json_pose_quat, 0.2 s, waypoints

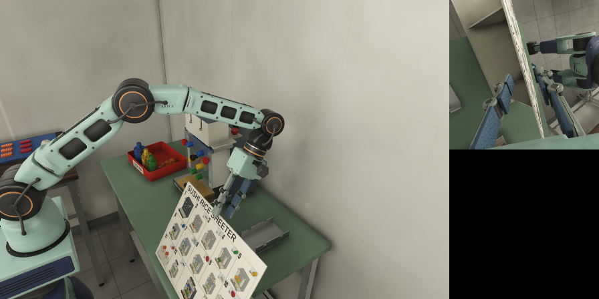R 493 -201 285, -50 1 -86, -86 0 50, 41. Base. Camera 137 -758 841, 47 74 -48, 84 -54 0
{"arm": {"position": [0.493, -0.201, 0.285], "rotation": [0.179, 0.682, -0.684, -0.188], "gripper": 0.041}, "base": [0.000, 0.000, 0.000]}

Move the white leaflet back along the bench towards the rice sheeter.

{"arm": {"position": [0.478, -0.197, 0.255], "rotation": [0.178, 0.683, -0.683, -0.189]}}
